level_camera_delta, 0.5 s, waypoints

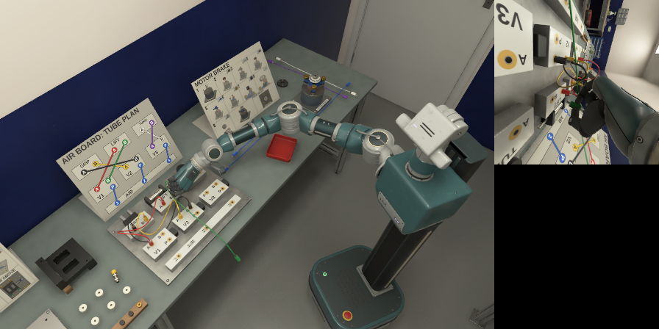R -292 1182 815, -81 58 12, -15 -1 -99, 1, tips 19 34 106, 19 56 108, 7 45 63, -10 43 55, -22 42 50. Base. Camera 2100, 0 79 62, 100 0 0

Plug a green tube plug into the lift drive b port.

R496508503501500501499t499508496i501493496m500500500r500500500l501500501 B500500500
